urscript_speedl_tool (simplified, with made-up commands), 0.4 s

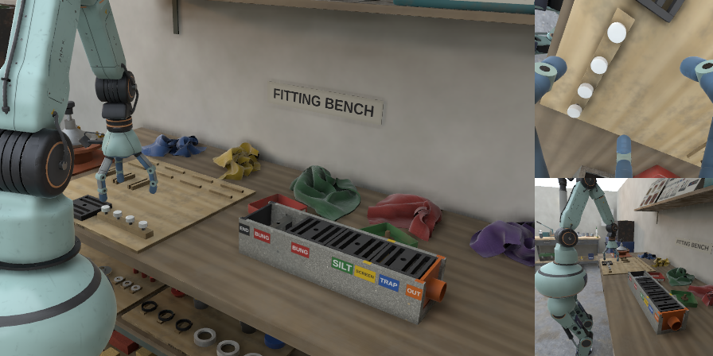R -339 520 1210, 1 100 0, 58 -1 82, 118, tips 0 -67 147, 58 33 147, -58 33 147. Base. Camera 616, 1 37 93, 100 -2 0

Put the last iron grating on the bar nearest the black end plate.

speedl(in_tool([0.244, -0.048, 0.045, 0.00, 0.00, -0.02]), a=5)
rq_move(43)
set_thumb([0.000, 0.000, 0.000])
set_index([0.000, 0.000, 0.000])
set_middle([0.000, 0.000, 0.000])
set_base([0.000, 0.000, 0.000])
